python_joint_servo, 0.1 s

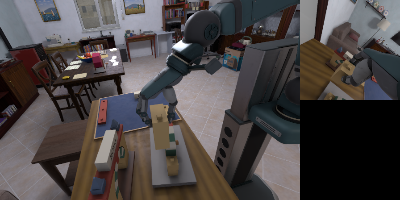R joints 88 13 93 36 13, 101 -580 336, 14 -2 -99, -15 -99 0, 34, tips 15 21 124, 21 70 126, 4 71 125. Torso joints 636. Base. Camera 393 -651 589, -83 15 -53, 24 97 -9
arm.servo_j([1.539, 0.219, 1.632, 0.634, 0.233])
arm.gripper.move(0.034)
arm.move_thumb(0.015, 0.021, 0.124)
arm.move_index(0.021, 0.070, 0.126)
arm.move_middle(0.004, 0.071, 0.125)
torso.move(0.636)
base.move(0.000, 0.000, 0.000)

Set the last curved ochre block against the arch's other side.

arm.servo_j([1.563, 0.191, 1.784, 0.510, 0.234])
arm.gripper.move(0.019)
arm.move_thumb(0.018, 0.047, 0.116)
arm.move_index(0.020, 0.053, 0.120)
arm.move_middle(0.005, 0.062, 0.122)
